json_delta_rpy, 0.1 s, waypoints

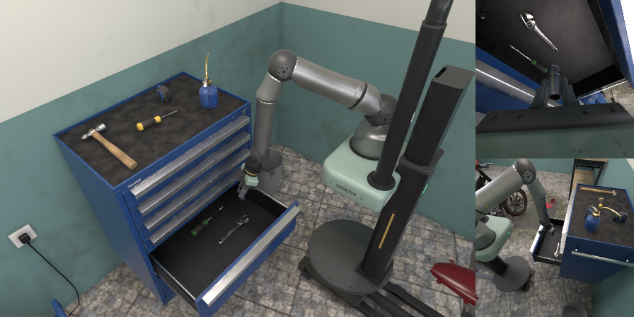R 409 346 319, 22 32 -92, -82 57 0, 21. Base. Camera -278 1022 1374, 53 -52 -67, -73 -68 -5

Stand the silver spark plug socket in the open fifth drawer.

{"arm": {"position": {"x": -0.2, "y": -5.5, "z": -53.3}, "rotation": {"roll": 0.0, "pitch": -0.1, "yaw": 0.0}, "grip": 0.00}, "base": {"forward": -0.1, "left": 0.0, "turn_left": 0.0}}
